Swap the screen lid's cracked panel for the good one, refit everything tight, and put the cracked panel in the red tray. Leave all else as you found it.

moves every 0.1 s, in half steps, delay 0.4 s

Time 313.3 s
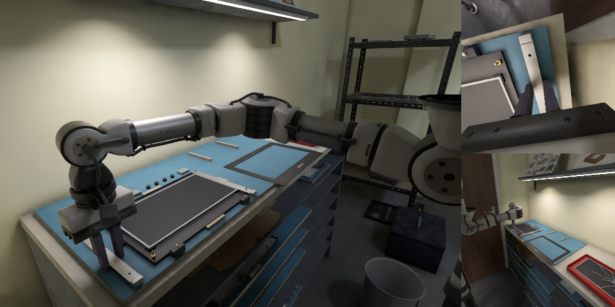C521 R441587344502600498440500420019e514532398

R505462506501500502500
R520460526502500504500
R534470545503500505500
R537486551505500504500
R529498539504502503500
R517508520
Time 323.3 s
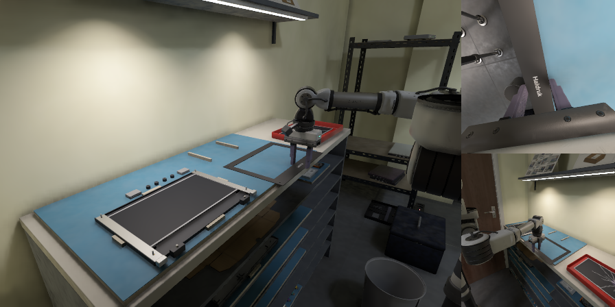C521 R556587454500600500420500560042e641533422

R411494406501500502500
R405500403
R405500403
R407500402
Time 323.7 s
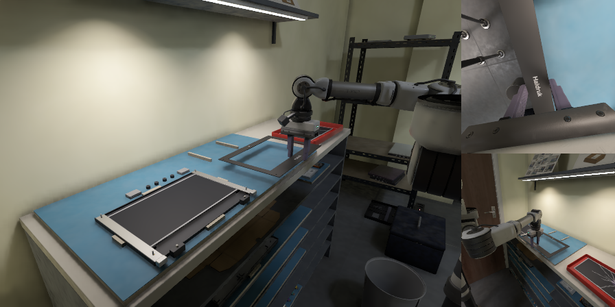C521 R548578446500600500420500560042e635528425

R407500402
R408500403
R407500402499500503500
R407500402
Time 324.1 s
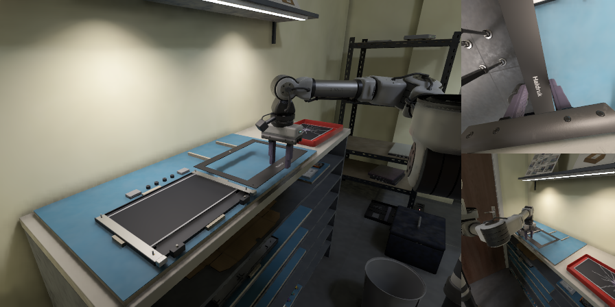C521 R527578424500600501420499561042e618524432

R407500402
R408500403501500502500
R411500406e372494483
R416500411
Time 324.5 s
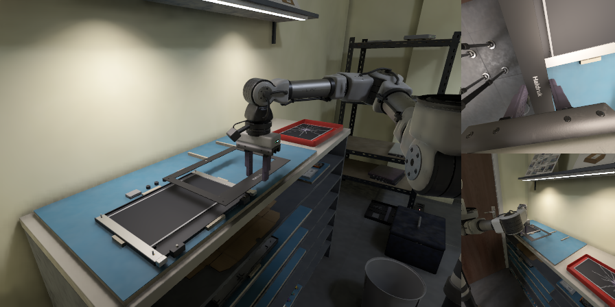C521 R508578404499600501420499561042e594520436

R430504426
R451514449
R473518473
R488518490
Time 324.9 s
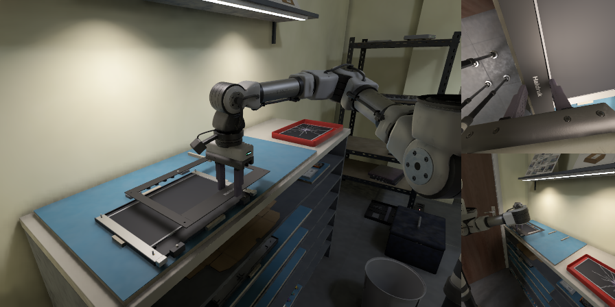C521 R492578387499600501421499561042e567519433

R497512499
hold
hold
R500500500
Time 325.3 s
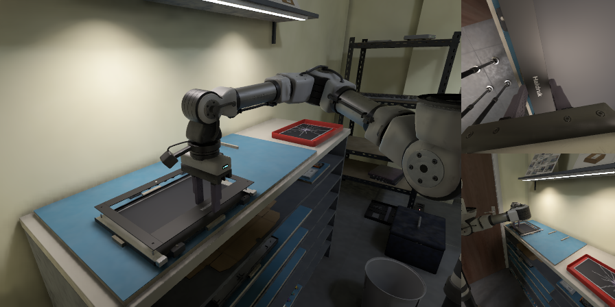C521 R483581377499600501421498561042e558520430

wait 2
R502502499501500502500
R502504499
R501506502
R497504504
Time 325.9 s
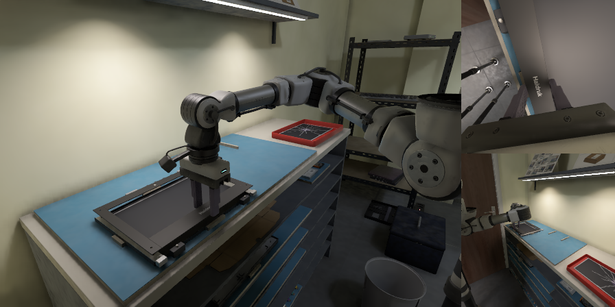C521 R483582377498600501421498561042e558520430

R499504503
R503502501500498500500
R504502498
R503502496500500500500
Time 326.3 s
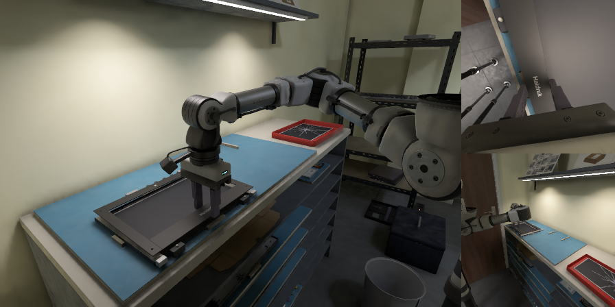C521 R483583378498600501421498561042e558520430

R499502498500502500500
R497504499
hold
R499502503
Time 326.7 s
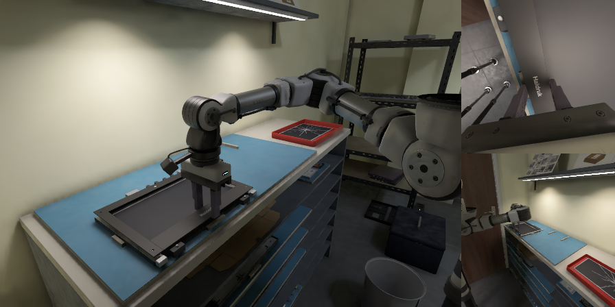C521 R483583377498600501420498560042e558521430

R501502502500500500500
R504502503
R502502499
R501502497500502500500
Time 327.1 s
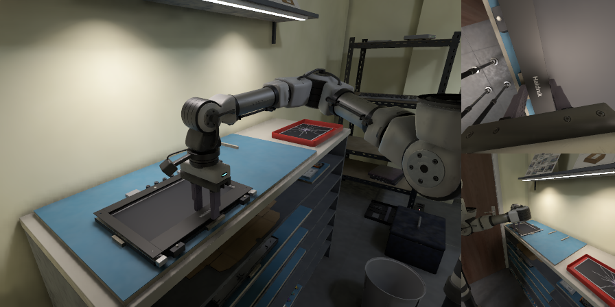C521 R483584377498600501420498560042e558521430

hold
R498504496
R497504499
R498502501497502499500
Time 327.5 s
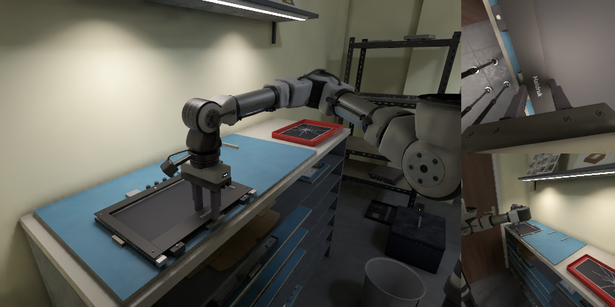C521 R483584377498600501420498560042e558521430

R501502502
hold
hold
hold
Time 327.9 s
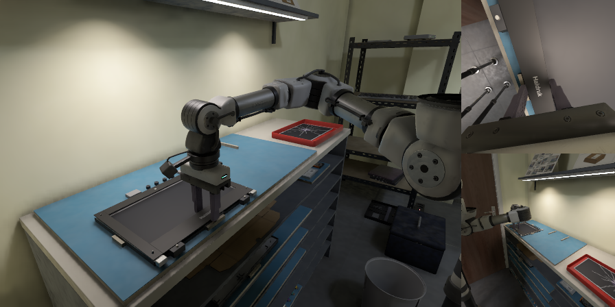C521 R483585377499600500420499560042e557522430

R500500500500500500510
R500500500500500500508
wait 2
R496488502
R492468506
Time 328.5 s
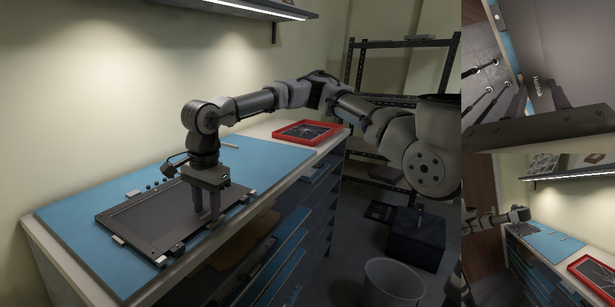C521 R483585378499600500420499560042e557522430

R470460524
R436474551
R407492573
R396502582
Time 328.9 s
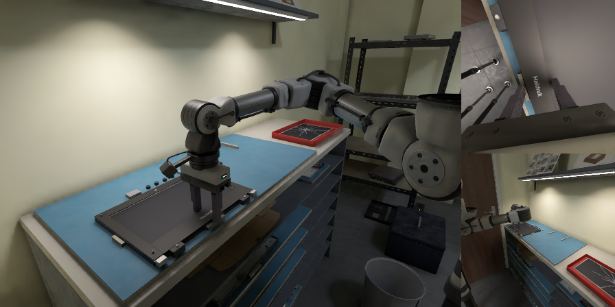C521 R482583378499600500420499560052e557521430

R394502586
R394502586
R397502584500500500500
R402502580
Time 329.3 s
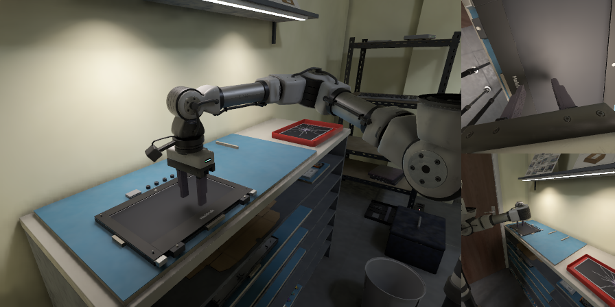C521 R469579389499600500420500560050e550521427

R416502568
R436502551
R457502534
R474500520
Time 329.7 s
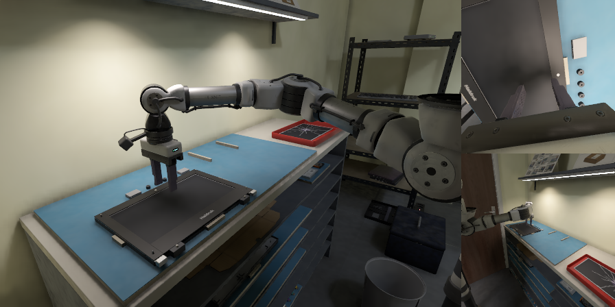C521 R446579408500600499420501560050e536525419

R488500511
R496500505
hold
hold
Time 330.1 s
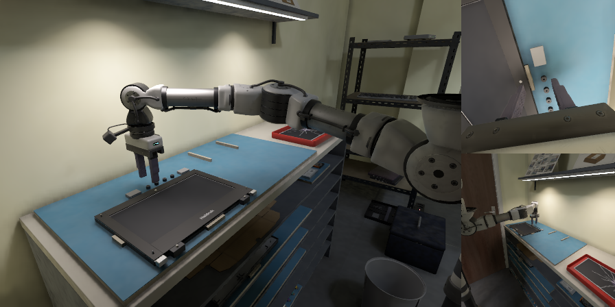C521 R436579415500600499420500560050e527527412

R500500500500500500471
hold
hold
hold
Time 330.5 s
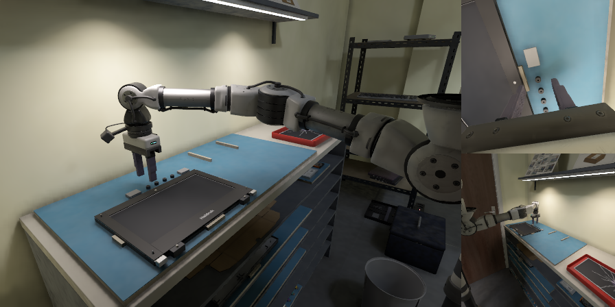C521 R435579416499600500420500560050e526527411

hold
hold
R500510500
R500526500
